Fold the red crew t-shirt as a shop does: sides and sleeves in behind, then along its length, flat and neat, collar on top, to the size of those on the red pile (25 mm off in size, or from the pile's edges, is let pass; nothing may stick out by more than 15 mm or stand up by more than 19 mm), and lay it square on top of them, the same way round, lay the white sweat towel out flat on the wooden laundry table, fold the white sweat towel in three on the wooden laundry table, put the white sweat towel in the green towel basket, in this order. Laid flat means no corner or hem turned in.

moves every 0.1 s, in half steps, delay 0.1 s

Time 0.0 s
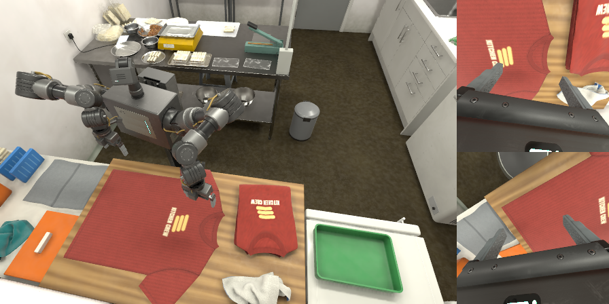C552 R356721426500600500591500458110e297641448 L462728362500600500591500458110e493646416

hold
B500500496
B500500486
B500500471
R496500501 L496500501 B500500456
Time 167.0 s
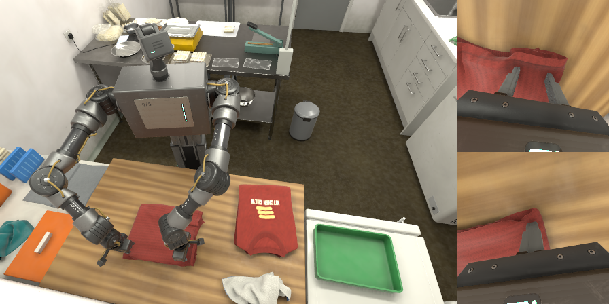C552 R373784325500600500401500517000e335676356 L442783323500600500484500401049e479680359

L527502495
L525502494
L528502493
L527500495502500501503
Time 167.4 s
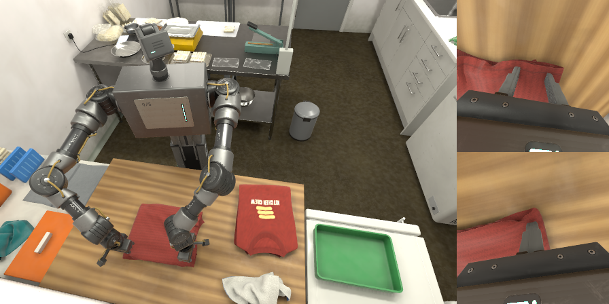C552 R373784325500600500401500517000e335676356 L447783322500600500484500401049e483680358

L527500495
L525500494
L524500494
L519494494500500500497
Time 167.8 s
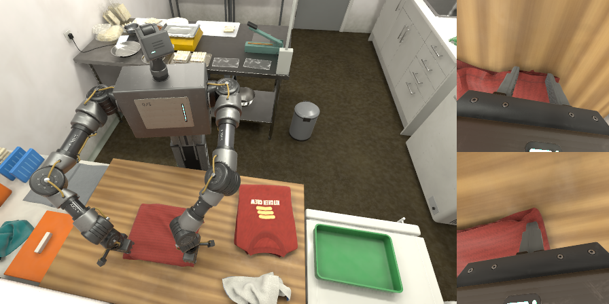C552 R373784325500600500401500517000e335676356 L453783321500600501484501401052e488679357

L511482498
L498460510
L491442520
L488432528
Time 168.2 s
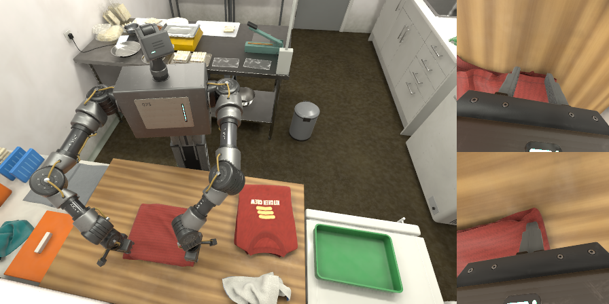C552 R373784325500600500401500517000e335676356 L454777322500600500484500401049e492676357

L487430529e520444492
L488430528
L487434525500500500503
L490458516
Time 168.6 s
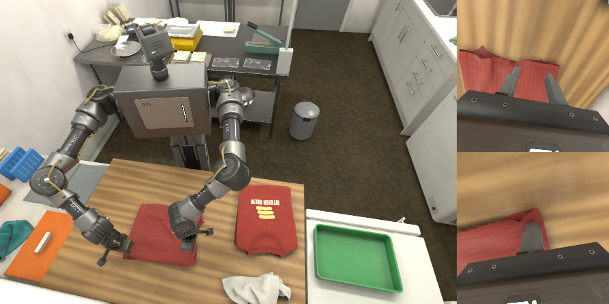C552 R373784325500600500401500517000e335676356 L452763328500600500484500401049e497665355

hold
L500500500
hold
hold
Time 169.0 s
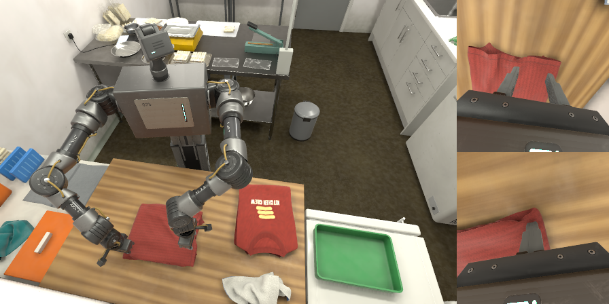C552 R373784325500600500401500517000e335676356 L451760329500600500484500401052e498662355

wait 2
L500506489501502498492
L500512477501502498477
L501518462
L502524452500500500469
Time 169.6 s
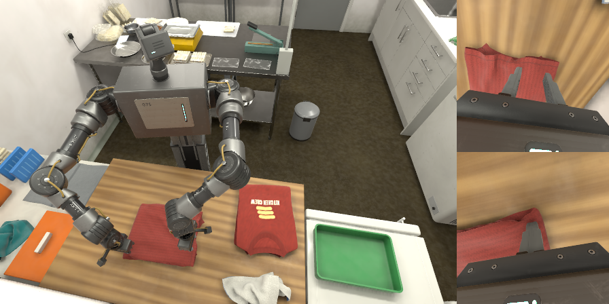C552 R372784325499600500401500517000e335676356 L451761326501600500483500401035e496662355

L501534445
L501540443500500500486
L499546449
L499546455
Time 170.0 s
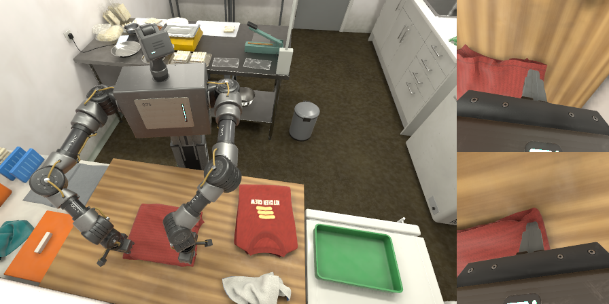C552 R373784325499600500401500517000e335676356 L451768316501600501483501401000e488668356

L499548468
L499548478
L498546487
L499540491
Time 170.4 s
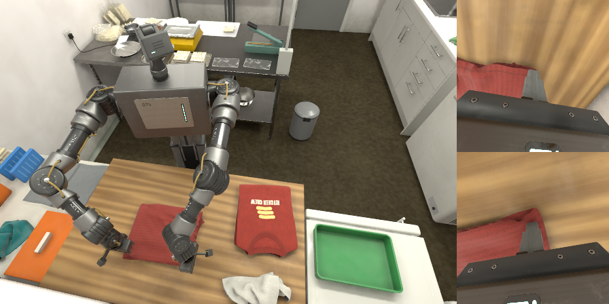C552 R373784325500600500401500517000e335676356 L451777310501600501483501401000e478678358

L500532494
L499524497
L499514497
hold
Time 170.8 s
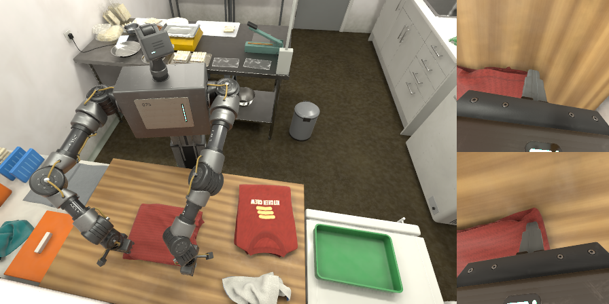C552 R372784325500600500401500517000e335676356 L451783310501600501483501401000e472684361

hold
L501500498
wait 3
L501502498
hold
L501502498
